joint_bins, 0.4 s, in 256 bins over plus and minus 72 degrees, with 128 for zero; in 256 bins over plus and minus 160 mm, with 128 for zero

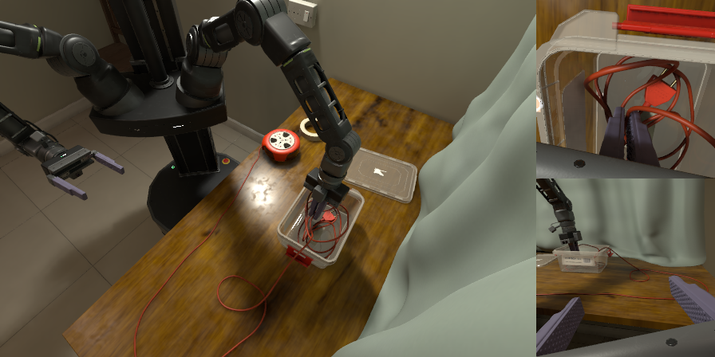R joints 28 33 -15 141 87 75 -19, 410 -127 158, 57 81 -12, 81 -54 23, 110. L joints 16 43 -28 81 18 48 85, 535 465 41, 12 -14 -98, 76 66 0, 6. Torso joints 537. Camera 895 266 742, -59 9 -80, 15 99 0

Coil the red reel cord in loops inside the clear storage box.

128 128 128 128 128 128 128 255 130 130 128 122 128 131 128 115 128
